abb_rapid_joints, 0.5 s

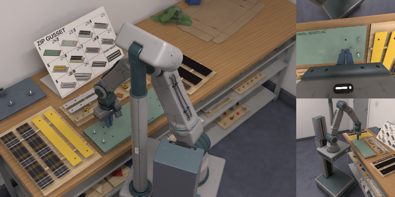R joints -77 19 -2 125 0 35 14, 162 384 80, 1 1 -100, -87 48 -1, 4. Torso joints 471. Base. Camera -816 -141 1379, 65 23 -72, 34 -94 0
MoveAbsJ [-76.8,19.3,-1.6,125.3,-0.1,34.7,14.3], vmax, fine, tool0;
g_MoveTo 4.5;
Set_torso [470.6];
Set_base [0.0,0.0,0.0];

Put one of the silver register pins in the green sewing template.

MoveAbsJ [-77.9,20.3,-1.0,130.1,-0.2,29.3,16.1], vmax, fine, tool0;
g_MoveTo 0.4;
